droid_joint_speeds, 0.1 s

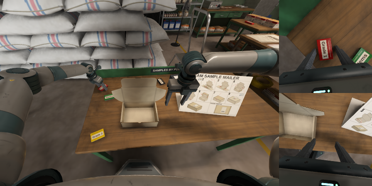R joints 98 47 -99 131 92 -84 82, 459 -201 213, 0 0 -100, 3 -100 0, 80. L joints 82 38 -109 63 96 -52 -5, 774 350 17, 21 -12 -97, -49 -87 0, 78. Torso joints 751. Base. Head 0 49. Camera 135 1 674, 66 0 -76, 0 -100 0

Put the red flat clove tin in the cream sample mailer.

[0.00, 0.00, 0.00, 0.00, 0.00, 0.00, 0.00, 0.38, -0.01, 0.00, 0.01, -0.01, 0.00, 0.00, -0.01, 0.60, 0.000, 0.000, 0.000, 0.00, 0.00, 0.00]
